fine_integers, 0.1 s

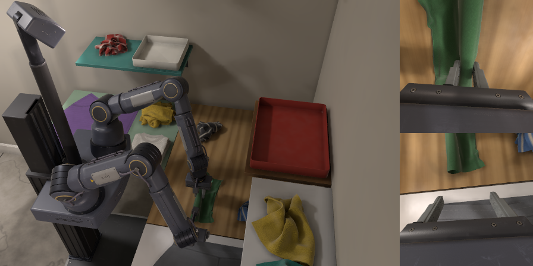R 507 -156 830, 3 57 -82, 100 -5 0, 90. L 488 60 782, 2 0 -100, -100 6 -2, 23. Base. Camera 681 -927 2154, -13 70 -70, 99 16 -2
50710,-15598,82959,-19289,-18238,-6052,9034,48769,6028,78154,-21490,22776,-181,2314,0,0,0

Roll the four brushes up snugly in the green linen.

50707,-15603,82959,-19288,-18238,-6054,9034,48554,6026,78885,-21518,22807,-42,2031,-5,2,0
